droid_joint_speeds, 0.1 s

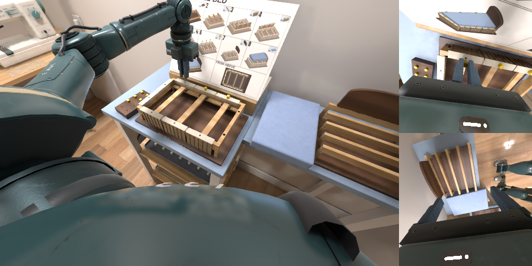R joints 134 25 -131 58 132 -97 -70, 548 -258 350, 0 0 -100, -100 0 0, 110. L joints 81 50 -73 68 81 -98 16, 552 390 118, -1 0 -100, 1 -100 0, 10. Torso joints 363. Base. Head 31 52. Camera 94 39 464, 53 32 -78, 52 -85 0

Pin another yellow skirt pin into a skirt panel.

[0.00, 0.00, 0.00, 0.00, 0.00, 0.00, 0.00, 0.00, -0.05, 0.02, 0.00, 0.04, -0.01, 0.04, 0.02, 1.00, 0.000, 0.000, 0.000, 0.00, 0.00, 0.00]
